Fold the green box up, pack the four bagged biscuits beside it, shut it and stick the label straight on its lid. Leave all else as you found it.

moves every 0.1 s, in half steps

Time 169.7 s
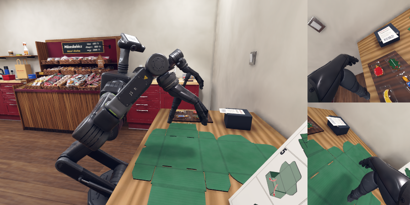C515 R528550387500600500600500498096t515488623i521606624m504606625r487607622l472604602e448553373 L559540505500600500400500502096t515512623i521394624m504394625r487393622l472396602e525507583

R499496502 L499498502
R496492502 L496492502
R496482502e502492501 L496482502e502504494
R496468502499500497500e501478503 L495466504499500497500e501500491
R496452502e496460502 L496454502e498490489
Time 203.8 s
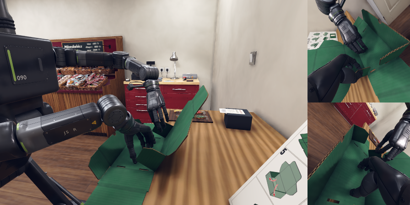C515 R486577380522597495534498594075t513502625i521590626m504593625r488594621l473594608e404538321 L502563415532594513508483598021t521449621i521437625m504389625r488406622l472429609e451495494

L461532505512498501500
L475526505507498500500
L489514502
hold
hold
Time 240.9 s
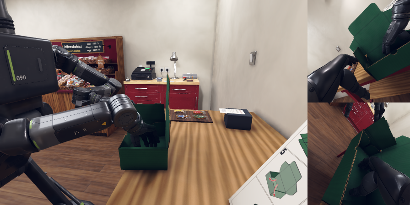C515 R491577380523597496520499598077t515501625i521593626m504593626r487594622l472593608e408537327 L466560425557582504418557498096t515512623i521393624m504394625r488393622l472396602e433537500

Rt500509500i500495500m500497499
Rt501517500i500491500m500496499 L506502499t500495501i500501500m500501499r500501500l500501501
Rt501518500i500492501m500496500 L514496493500508493500t500491502i500507502m500507500r500507500l500505503
Rt502513500i501494501m500499500 L530490484500518486500t500491501i500510502m500511500r500512500l500508504
Rt502505500i501497501m500501500 L543486478499526483500t500494500i500508501m500506500
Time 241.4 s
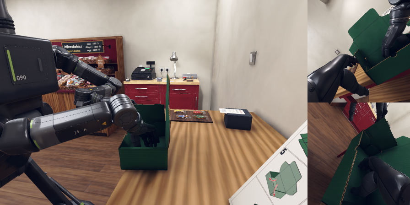C515 R491578380524597496520499598068t513507625i520592625m504589625r487594622l472593608e408537327 L468559423561579500421561502089t515504625i521400625m504400625r488400622l472400605e433536502

Rt502500501i501498501m500503501 L548486474499530483500t500497500i500505500m500505500r500503499l500502501
Rt502498501i501499501 L540492476499536490500i500499500m500501500r500501500l500501501e505458539
Rt502496500 L528502480501544506500t500494501i501501500m500503500e502448552
Ri501501501 L517512485505546518500t500489501i501504501m500504500r500501500e500442555
Rt502495499i501502500 L516516487510544528500t500488501i501505501
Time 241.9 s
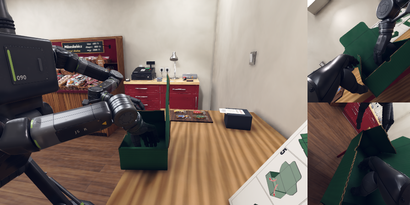C515 R491577381524597497520498598069t513507625i520590626m504592626r487594622l472593608e408537327 L476558418558579480427561530074t515494625i520404626m504407625r488405622l472405607e434525512

Rm500501500 L515518488515542532500t500504499i501501500m500499500
L517516489517540533500m500498500
L515516496520540532500t500509499i501500499
Rt502495500 L513516499521542530500
L522516500517532525500e520432499
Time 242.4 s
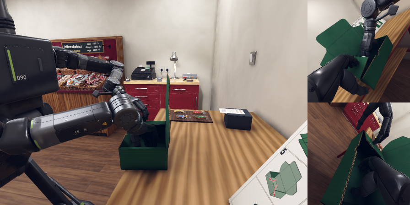C515 R491578381524597497520498598070t513506624i520590625m504593626r487594622l472593608e408537327 L477562416531593478429538560081t515500624i520404625m504405625r488405622l472405607e436510518

L535516497514518522500i501502500
L551516495514504519500
L557516494513496516500
L544512495509494511500
hold
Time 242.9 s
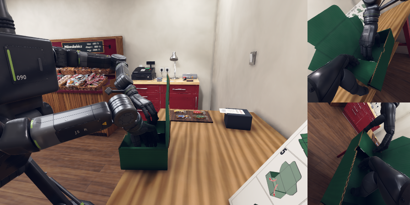C515 R491578381524597497520499598071t513506624i520591625m504593626r487594622l472593608e408537327 L487565416516598487429521567080t515501624i521406625m505405625r488405622l472405607e442500512

Lm499501501
Li500499500
L504506501
Lt500496500i500506500m499504500r500504500l500504501
L507508500504504505500t500491500i500512500m499510500r500509500l500509502
L508510498506508506500t500488500i500514500m499512500r500512500l500512502
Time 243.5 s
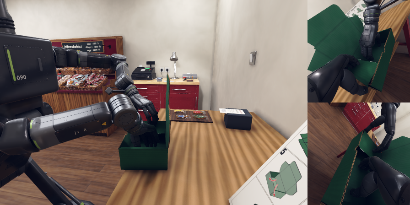C515 R491578380524597497520498598074t513503624i520591625m504593626r487594622l472593608e408537327 L487565416516598487429520567073t515497625i521412625m504406625r488407621l473411609e443499511

L511512498507512507500t500489500i500513500m500512500r500512500l500510500
L508516498509512508500t500489500i500513500m500512500r500512500
L507516497508512510500t500503500i500510500m500512500r500512500l500507499
L507516497508512510500i500504500m500499500r500500501l500503500
L508516498508514510500t501498500i500499500m500500499r500501500l500503500
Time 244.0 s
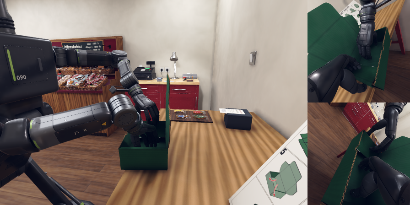C515 R491578380524597497520498598075t513502624i520592625m504593626r487594622l472593608e408537327 L489566415510599491436514576051t514492625i521429625m504421626r488417622l473424609e445493507

L508518503509516508500t501490500i500501500m500500499r500501500l499500500
L509518504511518509500r500501500l499500500e513464470
L509520504511518509500
L511520502511518509500r500501500
L511520502511520509500t500494499i500504499m500504500
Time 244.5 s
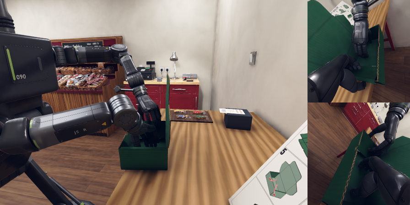C515 R491578380524597497520498598075t513502624i520592625m504593626r487594622l472593608e408536327 L491568415505600497448505585044t515484625i521430625m504420625r488416622l474422609e448486501

L509518504512526503500m500505500
L511518505514530497500t500495499
L513520506517534492500t500496499i500502500m500504500
L514520507518536491500r500501500
L513518509517538489500t500497500i500503500m500503500
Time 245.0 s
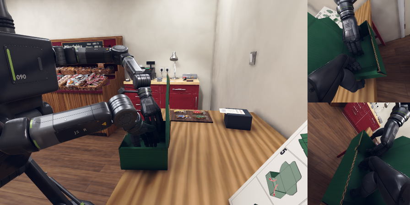C515 R491578380524597497520498598075t513502624i520592625m504593626r487594622l472593608e408536327 L493571416509599508471495596033t515478623i521433624m504426625r488417621l473423609e450489497

L513516509514534490500
L509510504509522494500t500498500i499504500m500502500
Lt500498500i499504500r500501500
hold
hold
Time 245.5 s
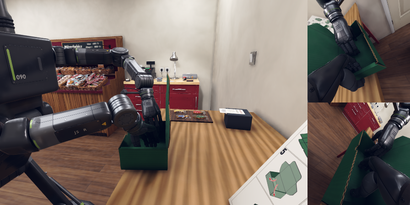C515 R491578380524597497520498598075t513502624i520592625m504593626r487594622l472593608e408536327 L494572417515598512487490599028t515474623i521433625m504428624r488418621l473423609e450491496

R504502501500500500500 L504502501500500500500
hold
Li500504499
Lt500498500i500505499m500502500
hold
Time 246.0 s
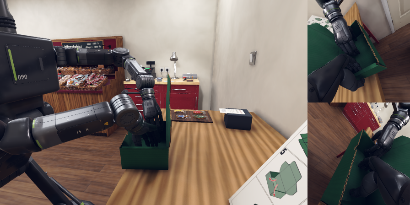C515 R492577381524597497520498598076t515502624i521593625m504593626r487594622l472593608e408536327 L495573417515598512487490599026t515473623i521436625m504429625r488418621l473423609e450491496

R493510496499500502500 L499500504502504497500t500502501i500494501m500501501r499511500l500504500
R490524493495502504500 L504502505507516493500t500503501i500492501
R489532491492502504500 L507504507508522491500i500492501r500509500
R489532491 L505504503i500496500
L503504502501506498500
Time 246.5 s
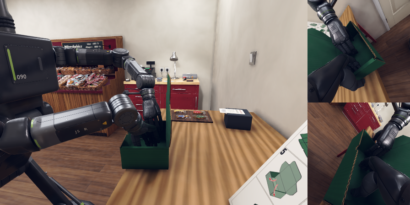C515 R491578380524597496521499598075t512504624i519596624m504593626r487594622l472593608e408536327 L496573418521597514497486599033t515476624i521427626m504429626r488429622l473427609e450492495

Li500501499
Li500503500m500502500
Lt500495500i500505500m499500500r500506500
Lt501484499i501506501r499511497
Lt501483498i501513497m499506501r499512496
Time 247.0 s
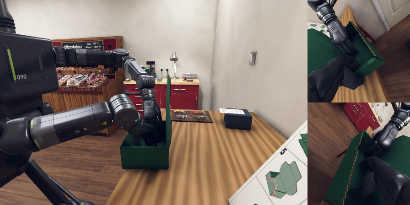C515 R491578380524597496521499598075t512504624i518596624m504593626r487594622l472593608e408536327 L496573418521597514498487599024t516468625i522430626m503429626r487434621l473427609e450493495

Lt502483498m501512496r500512496
Lt502480495m501512495r500512495
Lt502476493m501512495r501512495
Lt501475493m501512495
Lm501512495
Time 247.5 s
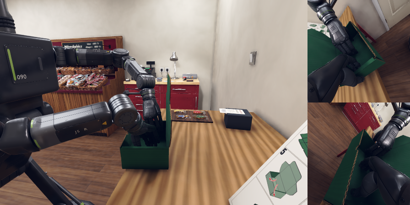C515 R491578380524597496521499598075t512504624i518596624m504593626r487594622l472593608e408536327 L496573418521597514498486599015t516466626i523435625m504436624r486439619l472428609e450493495

Lt500475492m500512495
Lt499475491i500504499m500510495
hold
hold
hold
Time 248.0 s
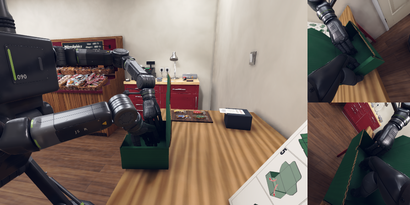C515 R491578381524597496521499598076t512503624i518595624m504593626r487594622l472593608e408536327 L496573419521597514498486599008t515462625i523438624m504439622r486440618l472428609e450493496

hold
hold
L501502496494500487500t501492498i498498501m500496503r502495503l501504500
L501502498488504471500t502480492i498504499m500499501r502496503l501509500
L500502500485506461500t503469486i498510497m500503500r502499502
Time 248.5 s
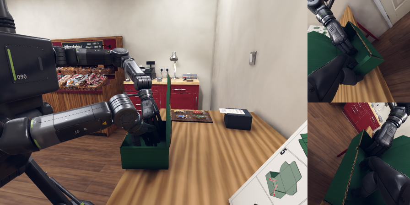C515 R491578380524597496521499598076t512503624i518595624m504593626r487594622l472593608e408536327 L497573420532594510498490599008t516460625i521437624m504437624r488437621l472434609e449492498

L498504499485506461500t503468484i499513495m500507497
L498504496484508463500t502470486m500508497r500504499l500502500
R494530491494500506500 L498502492484508463500t502473487i499512496m500508497r500504499
L502502494484506466500r500505499
L503504495487504472500
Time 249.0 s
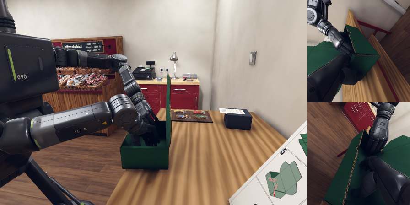C515 R491578380523597496521499598076t512503624i518595624m504593626r487594622l472593608e408536327 L497574420559581498501502600004t516458624i521439624m504438624r488437622l472437609e444500509

L504508493492504483500
L506512492t502473487m501508496r500506498l500503499
L506520492
L507528493
R496530492 L506536494t504471485m500504498r501504499l501501500
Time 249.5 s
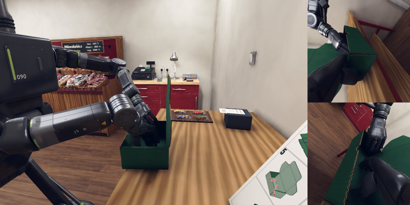C515 R491578380524597495521500598076t511503624i517596624m504593626r487594622l472593608e408536327 L497575420563577495503504600004t513458624i520440624m505439623r487438621l471438609e441506511

L506542494
L506546494
L506552494
R497530493 L505552496
Li500509497
